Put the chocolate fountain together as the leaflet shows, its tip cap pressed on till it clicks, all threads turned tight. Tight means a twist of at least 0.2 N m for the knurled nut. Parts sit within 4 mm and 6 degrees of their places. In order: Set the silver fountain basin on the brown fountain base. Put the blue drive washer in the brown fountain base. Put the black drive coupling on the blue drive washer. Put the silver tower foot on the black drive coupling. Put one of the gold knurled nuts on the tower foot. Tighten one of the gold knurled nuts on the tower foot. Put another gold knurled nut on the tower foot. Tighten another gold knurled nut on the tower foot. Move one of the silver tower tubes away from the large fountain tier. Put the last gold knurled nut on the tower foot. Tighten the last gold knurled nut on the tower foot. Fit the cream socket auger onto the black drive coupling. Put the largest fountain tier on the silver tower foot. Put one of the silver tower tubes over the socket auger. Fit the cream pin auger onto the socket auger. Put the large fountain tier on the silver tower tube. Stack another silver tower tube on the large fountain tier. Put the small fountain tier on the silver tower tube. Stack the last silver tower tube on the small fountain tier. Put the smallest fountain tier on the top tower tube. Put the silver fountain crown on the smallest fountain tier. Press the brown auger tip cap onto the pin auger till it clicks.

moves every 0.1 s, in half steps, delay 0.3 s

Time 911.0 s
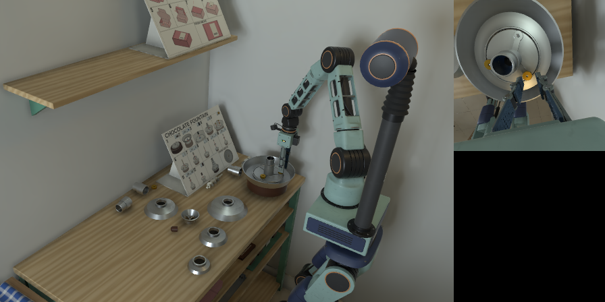C530 R580753660500600500529500596033e605612614

R498516501500404500500
R500508500500448500500
R499502498500486500500
hold
hold
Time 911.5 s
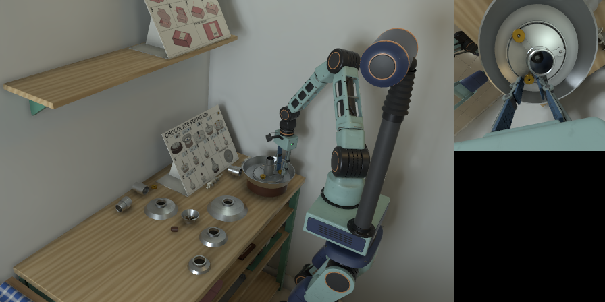C530 R578756660500600499444501583033e612616620

R502500499500500500479
hold
hold
hold
R500500500
hold
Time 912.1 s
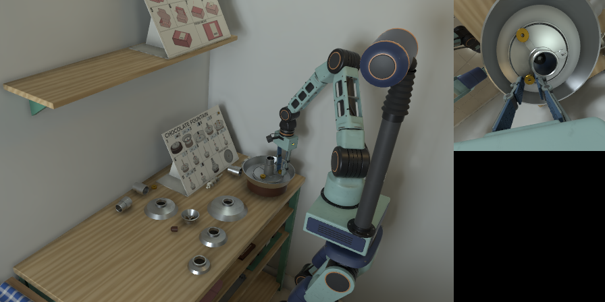C530 R578756660500600500443500582024e612616620

R500500500500520500500
R500500500500566500500
R500500500500602500500
R500500500500614500500
R500500500500618500500
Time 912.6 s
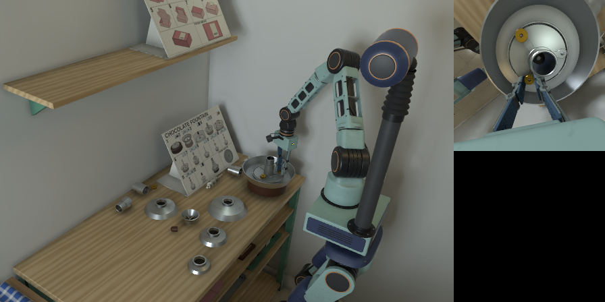C530 R578756660500600500448500585023e611616619

R500500500500618500500
R500500500500618500500
R500500500500616500500e469498489
R500500500500618500500
R500500500498618501500
